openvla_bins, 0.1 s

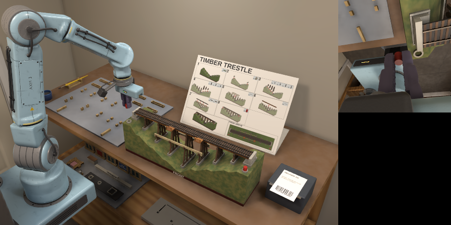R -162 -35 1261, 3 82 57, 81 32 -49, 10. Base. Camera 851, -2 -83 -55

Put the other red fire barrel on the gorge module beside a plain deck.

130 138 122 128 128 128 0 128 128 128
